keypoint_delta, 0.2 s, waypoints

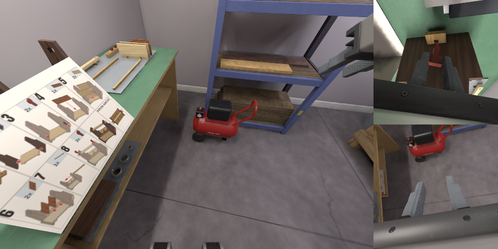R 312 138 272, 11 79 61, 98 0 -17, 36. L -581 327 290, 13 91 39, -85 -10 51, 23. Base. Head 0 49. Camera 457, 0 75 66, 100 0 0

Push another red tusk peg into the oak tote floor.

R501500500498500499498500501 L507508504513503487476497516 B500500500 E500499
